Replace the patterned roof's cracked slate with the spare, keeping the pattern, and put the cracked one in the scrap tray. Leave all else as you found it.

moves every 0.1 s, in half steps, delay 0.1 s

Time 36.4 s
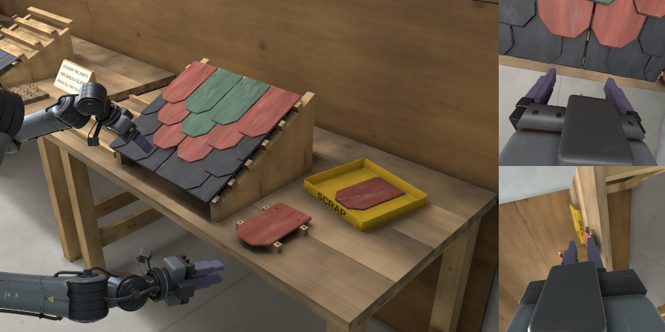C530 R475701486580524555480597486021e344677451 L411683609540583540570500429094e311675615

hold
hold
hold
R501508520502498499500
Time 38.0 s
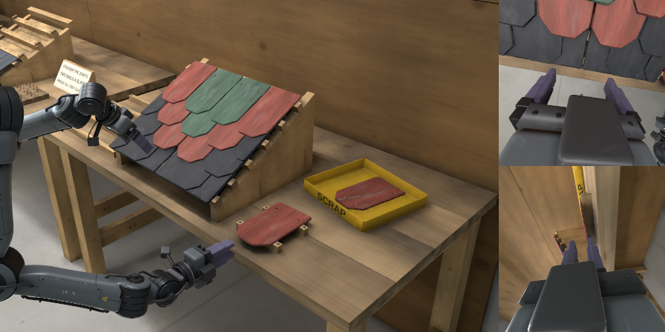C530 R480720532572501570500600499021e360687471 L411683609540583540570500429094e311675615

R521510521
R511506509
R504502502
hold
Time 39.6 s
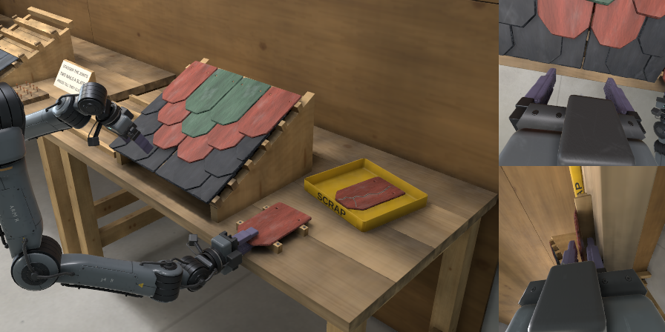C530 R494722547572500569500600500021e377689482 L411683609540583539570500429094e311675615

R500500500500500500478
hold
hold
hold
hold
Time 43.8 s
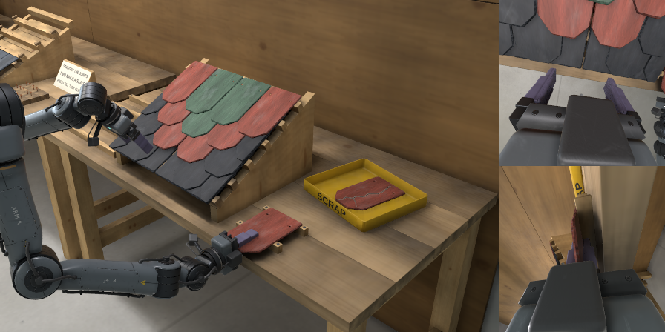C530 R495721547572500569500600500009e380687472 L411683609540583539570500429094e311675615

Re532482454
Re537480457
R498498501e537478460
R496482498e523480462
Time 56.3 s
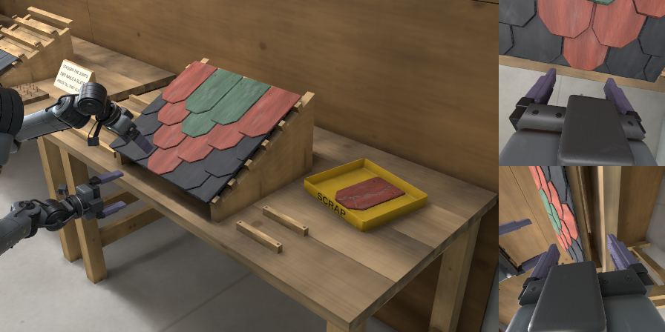C530 R397712594572506570496600496093e341684474 L411683609540583539570500429094e311675615

done
